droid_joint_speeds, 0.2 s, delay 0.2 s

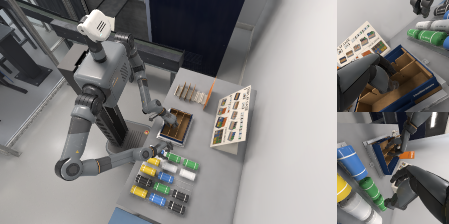R joints 3 83 -52 120 -4 -4 5, 468 -240 137, 65 -8 -76, 12 99 -1, 50, tips 17 14 124, 27 80 125, 6 80 125, -13 41 67. L joints 2 19 -60 102 -29 -61 67, 435 -19 55, 15 -5 -99, -98 13 -16, 17, tips 17 -30 124, 25 -63 125, 6 -63 124, -13 -41 65. Torso joints 805. Base. Camera 535 -560 1275, -11 47 -88, 97 26 2

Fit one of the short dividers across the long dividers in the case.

[0.00, 0.00, 0.00, 0.00, 0.00, 0.00, 0.00, 0.48, 0.000, 0.000, 0.000, 0.000, 0.000, 0.000, 0.000, 0.000, 0.000, 0.000, 0.000, 0.000, 0.00, 0.01, 0.04, 0.29, 0.10, -0.23, -0.19, 0.82, 0.000, 0.000, 0.000, 0.000, 0.000, 0.000, 0.000, 0.000, 0.000, 0.001, 0.002, 0.006, 0.000, 0.000, 0.000, 0.00]
